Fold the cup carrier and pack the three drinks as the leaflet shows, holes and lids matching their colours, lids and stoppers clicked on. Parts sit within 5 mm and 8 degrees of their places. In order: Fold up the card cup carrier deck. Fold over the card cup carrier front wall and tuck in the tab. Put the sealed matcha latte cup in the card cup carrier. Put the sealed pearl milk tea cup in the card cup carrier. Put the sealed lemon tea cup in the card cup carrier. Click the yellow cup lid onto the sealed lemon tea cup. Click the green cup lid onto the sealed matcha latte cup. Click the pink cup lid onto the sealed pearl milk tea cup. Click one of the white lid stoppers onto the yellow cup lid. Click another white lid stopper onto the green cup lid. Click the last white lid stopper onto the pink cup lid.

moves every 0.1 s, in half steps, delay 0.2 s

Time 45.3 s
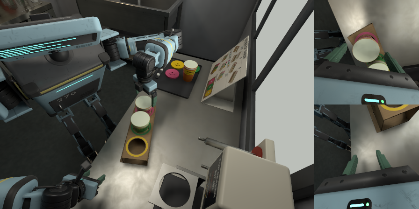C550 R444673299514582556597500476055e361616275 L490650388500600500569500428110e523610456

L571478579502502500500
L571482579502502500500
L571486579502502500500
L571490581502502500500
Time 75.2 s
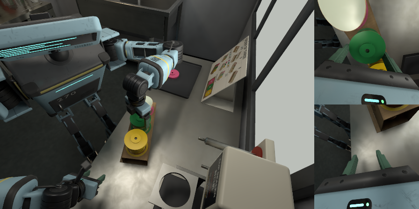C550 R444673299514582556597500476055e361616275 L483656358500600500569500428096e521610424

L502516502
hold
hold
L502510502502500500514
L502504502
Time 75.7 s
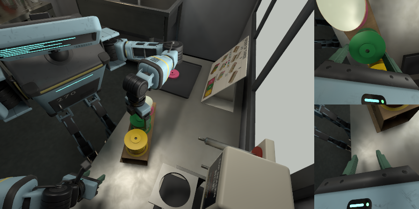C550 R444673299514582556597500476055e361616275 L483657358500600499569499428096e521610424

L500496500
L498492500
L500478502
L506462508
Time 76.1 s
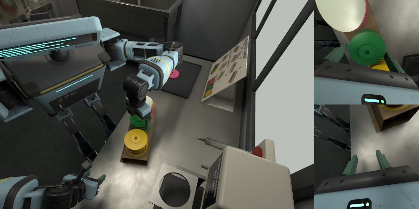C550 R444673299514582556597500476055e361616275 L484657358500600500569500428110e521611424

L517458535
L527466567e511484571
L534480588500502502500e512496593
L538492594e510508604
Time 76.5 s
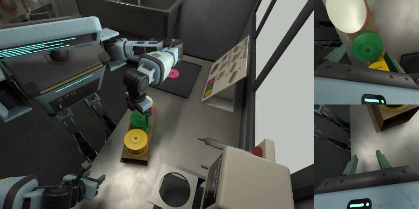C550 R444673299514582556597500476055e361616275 L485651361500600500569500428110e522608427

L540500596500502500500e503516610
L540504596500502500500e495518614
L538510596502502500500e487518614
L538512596502502500500
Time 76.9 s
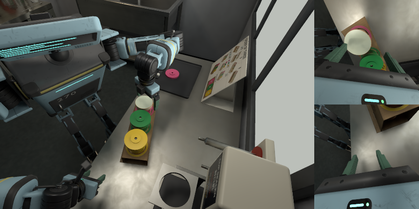C550 R444673299514582556597500476055e361616275 L493648381500600499568500427110e524609450

L538514596502502500500
L540516596502502500500
L540516594500502500500
L538518596500502500500
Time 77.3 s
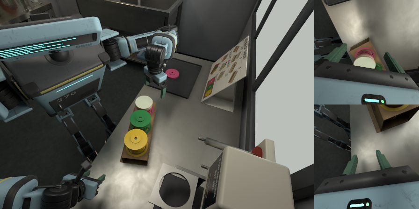C550 R444673299514582556597500476055e361616275 L501651402500600500567500426110e519614475

L538520596502502500500
L538522594502502500500
L540524594
L538524594500502500500e427520569
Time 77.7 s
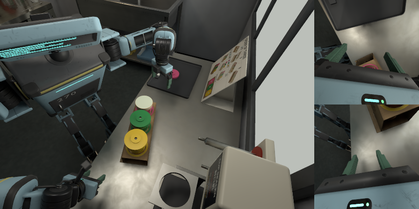C550 R444673299514582556597500476055e361616275 L509655423500600500566500425110e506619497

L538524594e429522559
L538526594502502500500e432516549
L538530594e434510543
L536532594502502500500e438508535
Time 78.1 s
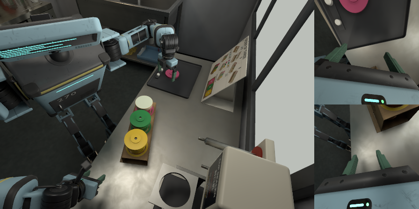C550 R444673299514582556597500476055e361616275 L518660444500600499565500424110e490624513

L536534592e447510528
L534538588500502498500e453512522
L531542573
L524544555502502498500
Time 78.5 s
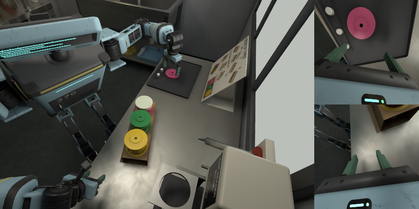C550 R444673299514582556597500476055e361616275 L526667464499600500564500423110e477626520

L511538530
L502530510
L500516500
hold
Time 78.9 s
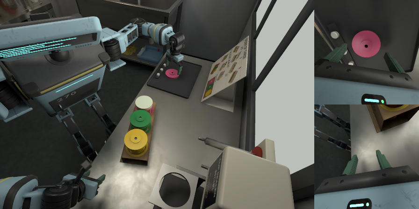C550 R444673299514582556597500476055e361616275 L531676476500600500563500422110e471627523

hold
hold
L500520500
L500538500e500506500
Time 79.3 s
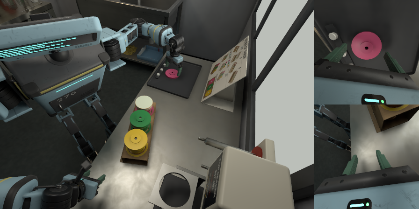C550 R444673299514582556597500476055e361616275 L531678476500600500563500422110e470626523

L500536500e500510502
L500524500
L500512500
hold
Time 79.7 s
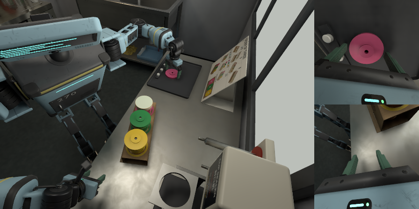C550 R444673299514582556597500476055e361616275 L531684476500600500563500422110e470627523

hold
L500500500500500500460
L500500500500500500460
L500500500500500500460
L500500500500500500460
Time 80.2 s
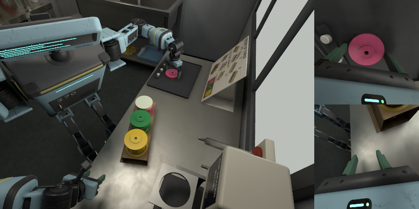C550 R444673299514582556597500476055e361616275 L531685476500600500563500422110e470627523

L500498500500500500490
L500484500500500500490
L502466494500500500490
L507454468
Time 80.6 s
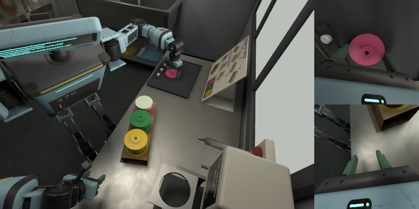C550 R444673299514582556597500476055e361616275 L531685476500600500563500422096e470627523

L508448442500498502500
L497448424e553498478
L482450413500498500500e551500476
L470452411498496498500e551496472
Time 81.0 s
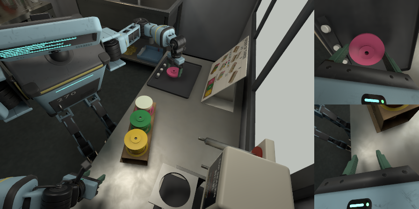C550 R444673299514582556597500476055e361616275 L532674468500600500564501423096e475626521

L462456410e553492468
L458458410e558490462
L456460410500498502500
L454462412
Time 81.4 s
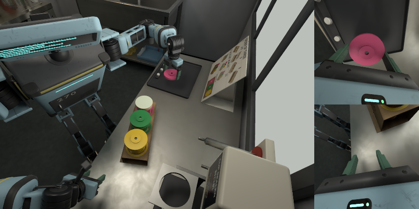C550 R444673299514582556597500476055e361616275 L525664448501600500565500424096e487625515

L452464412498498500500
L452464412498496500500
L450466412
L448470412500498502500
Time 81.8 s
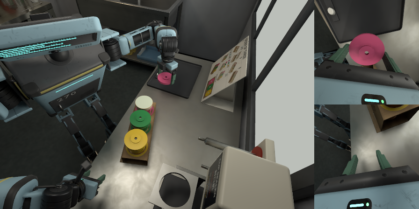C550 R444673299514582556597500476055e361616275 L515656429501600500566500425096e500621504

L448470412
L446472412498498500500e548466400
L446474412498496500500e540460400
L444478414
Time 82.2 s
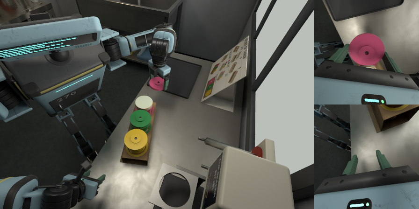C550 R444673299514582556597500476055e361616275 L505650412500600501567500426096e514616485

L446486414500498500500
L451500424500498500500
L459512438
L477522467e504500460
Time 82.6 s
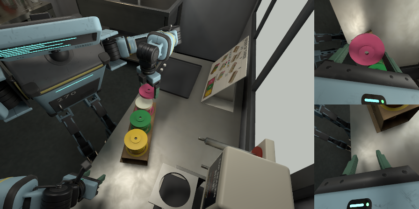C550 R444673299514582556597500476055e361616275 L492645391501600501569500427096e522608461

L492526490e502504494
L500516500
hold
hold
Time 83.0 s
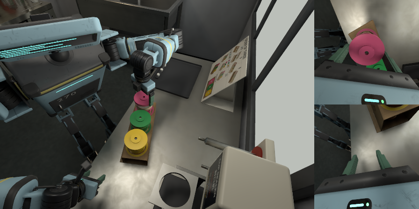C550 R444673299514582556597500476055e361616275 L487650385500600500569500428096e524608451

L500512500
L500524502
L500526502
L500522500
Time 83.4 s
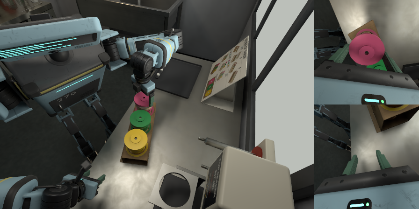C550 R444673299514582556597500476055e361616275 L487652385500600500569500428096e524608451

L500518500
L500518500
L500518500
L500518500
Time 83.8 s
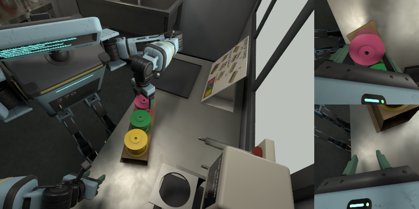C550 R444673299514582556597500476055e361616275 L487656385500600500569500428096e524611451

L500520502
L500518502
hold
hold
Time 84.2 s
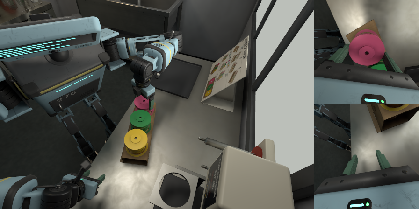C550 R444673299514582556597500476055e361616275 L487657385501600500569499428096e524611451

L500510502500500502514
L500504502
hold
L500492500
L502478502
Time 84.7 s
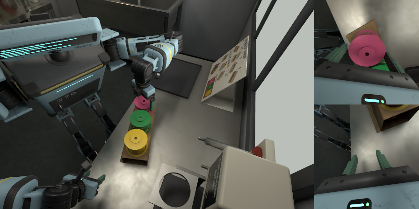C550 R444673299514582556597500476055e361616275 L487658385500600500569500428109e524612452

L506462510
L516460537
L527468567502502500500e487492578
L534480588
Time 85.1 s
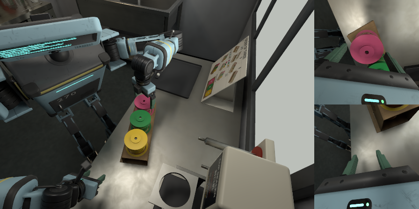C550 R444673299514582556597500476055e361616275 L488653386500600499569500428110e524610453

L536490596500502500500
L536498598500504500500
L536504598
L534508598502502500500
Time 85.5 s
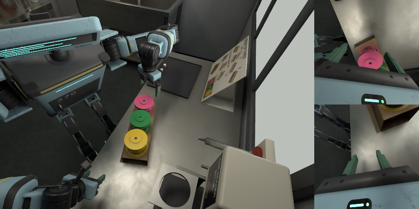C550 R444673299514582556597500476055e361616275 L493648401500600500568500427110e519612474

L534510598502502500500
L532516597502502500500
L530520597500502500500e418534587
L528522597500504500500e413534578
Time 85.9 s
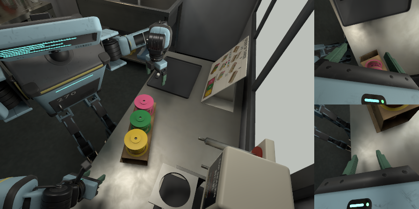C550 R444673299514582556597500476055e361616275 L502650425500600500567500425110e506619497

L526528597e405522568
L522534595e397498564
L516542595502502500500e391472557
L506550590502504498500e392462546
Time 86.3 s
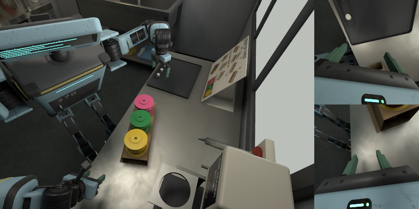C550 R444673299514582556597500476055e361616275 L508655446499600499565500424110e486625515

L497558580e403472532
L485562559500502500500e423492521
L480560537500502500500e443502514
L485546517e470506507
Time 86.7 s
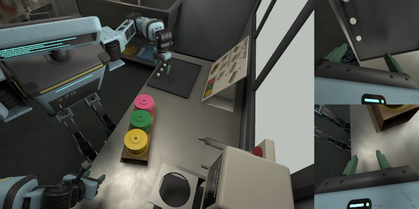C550 R444673299514582556597500476055e361616275 L509666465500600500564500423110e463619525

L494530504
L498516500
L500506500
hold
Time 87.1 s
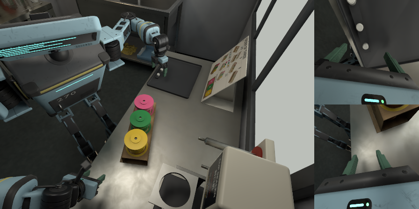C550 R444672299514582556597500476055e361616275 L506675470500600500563500422110e456620527

hold
L500500498500500500460
L500500498500500500460
L500500500500500500460
L500500500500500500460
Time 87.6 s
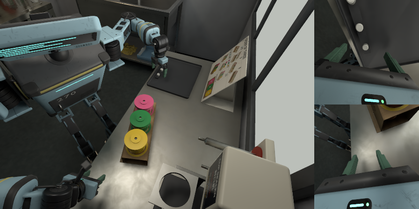C550 R444673299514582556597500476055e361616275 L506677470500600500563500422109e456620527

L500500500500500500460
L500500500500500500468
hold
hold
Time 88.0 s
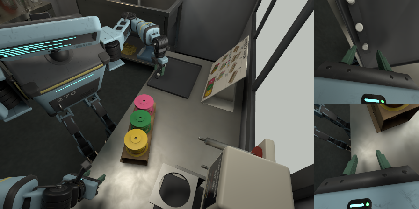C550 R444673299514582556597500476055e361616275 L506677470500600500563500422051e456620527

L498508502
L496520504
L496528504
L498526502
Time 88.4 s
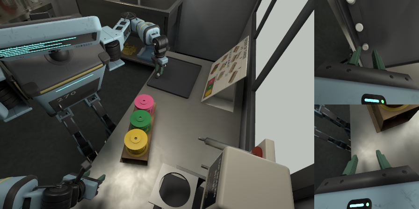C550 R444673299514582556597500476055e361616275 L506677470500600500563500422034e455620527

L500518502
L500508500
L500502500
hold
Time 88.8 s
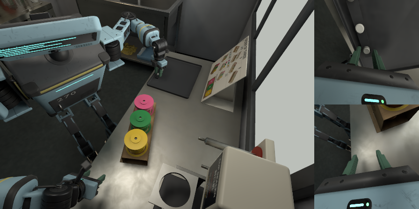C550 R444673299514582556597500476055e361616275 L506682470500600500563500423034e455619527

hold
L500500500500500500466
Le498510500
hold
hold
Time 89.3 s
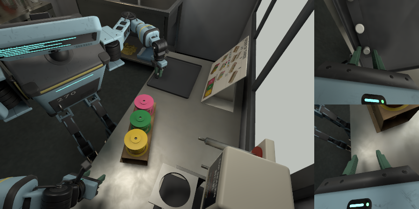C550 R444673299514582556597500476055e361616275 L506683470500600500563500423026e455619527

L502490498
L504472498
L511454484
L518438463
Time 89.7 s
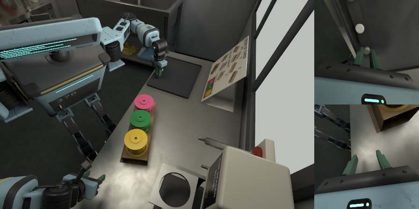C550 R444673299514582556597500476055e361616275 L506682470500600500563500423018e455621527

L517434439e575498481
L509436418500498500500e591502474
L500442406e604498460
L492450402500498500500e608496449
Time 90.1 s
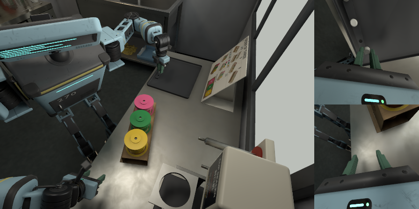C550 R444673299514582556597500476055e361616275 L509670463500600500563500422018e464619525

L486456399500498502500e611500437
L484458397
L482462395498498500500
L480466395
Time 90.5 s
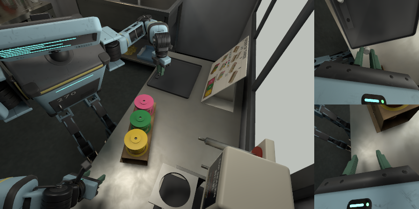C550 R444673299514582556597500476055e361616275 L507658442500600501564500423018e488619514

L478468395500498500500
L476470395
L476472395500498500500e567488375
L476474395e551482376
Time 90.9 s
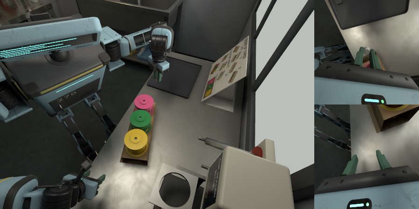C550 R444673299514582556597500476055e361616275 L504650420500600500565500424018e510619492

L474476395498498500500e539480380
L474478395
Re500500500 L474478395500498500500e513456390
L472480395e500444396
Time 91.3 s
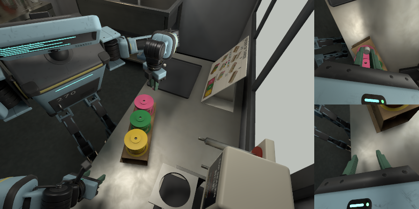C550 R444673299514582556597500477055e361616275 L499644397500600500566500425018e522616464

L472484397498498498500e492446404
L472486397e484454403
L474486395498498500500e478464401
L474492393498498500500e474482399
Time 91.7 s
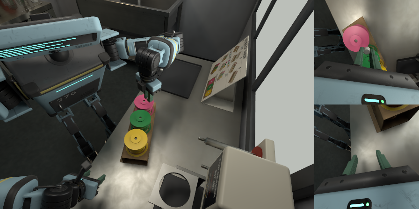C550 R444673299513582556597500476055e361616275 L493640374500600501567501426018e523606440

L472496393e468490399
L472504395498498500500e462492402
L474514405
L479528419
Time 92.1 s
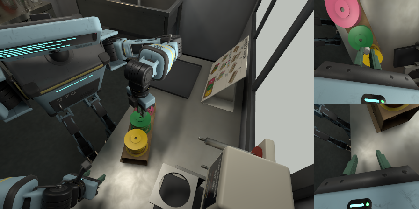C550 R444673299514582556597500476055e361616275 L487638350500600501568501427018e518601418

L486536445498500498500
L495536476
L500526496
hold
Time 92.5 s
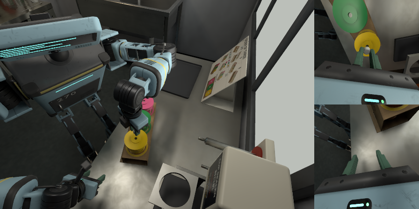C550 R444673299514582556597500476055e361616275 L482643333500600501569500428018e510602402

L502504500
hold
L500500500
L500504500
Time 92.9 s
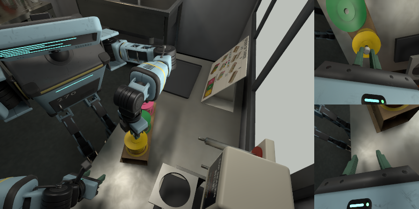C550 R444673299514582556597500476055e361616275 L482646332500600500569500428018e511603402

L498512500
L498518502
L500520502
L500520500
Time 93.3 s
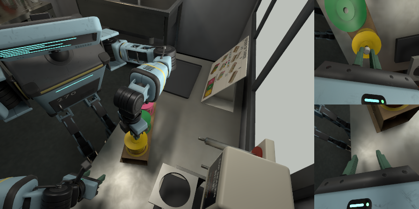C550 R444673299514582556597500476055e361616275 L481648332500600500569500428018e511604402

L500520500
L500520500
L500520500
L500524500
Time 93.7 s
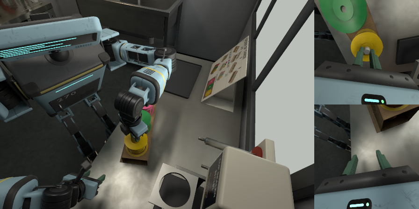C550 R444673299514582556597500476055e361616275 L481651332500600500569500428018e512606402

L500524502
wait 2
L500514502502500502516
L500506502
L500496498
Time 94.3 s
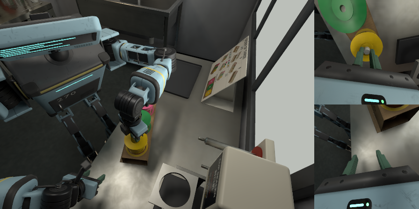C550 R444673299514582556597500476055e361616275 L482652332501600499569499428018e512607402

L498492500
L500476504
L505460514
L514458543
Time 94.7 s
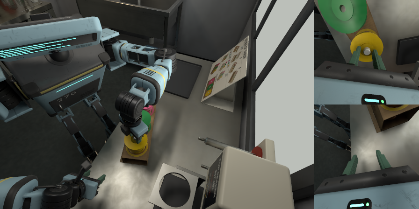C550 R444673299514582556597500476055e361616275 L481652332500600500569500428034e512607402

L523468575502502500500
L528480593e536490586
L530492601e536498596
L530498603e532506599
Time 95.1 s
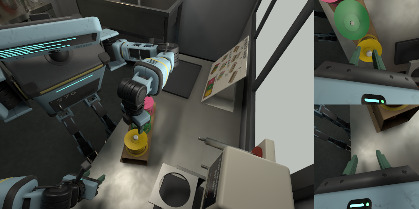C550 R444673299514582556597500476055e361616275 L484644341500600500569500427034e515604410

L530502603502502502500e526508603
L530506603
L530506605500502500500
L530508605
